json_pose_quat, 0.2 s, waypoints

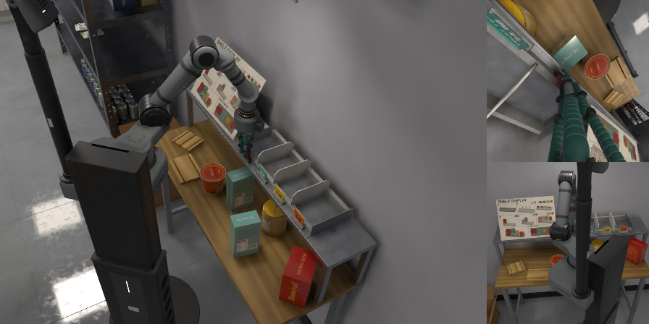R 370 -332 289, 1 0 -100, -68 73 -1, 18. Base. Camera -974 -605 1512, 72 15 -68, 24 -97 4
{"arm": {"position": [0.370, -0.332, 0.289], "rotation": [0.005, -0.366, 0.931, -0.002], "gripper": 0.018}, "base": [0.000, 0.000, 0.000]}

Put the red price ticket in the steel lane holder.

{"arm": {"position": [0.370, -0.332, 0.293]}}
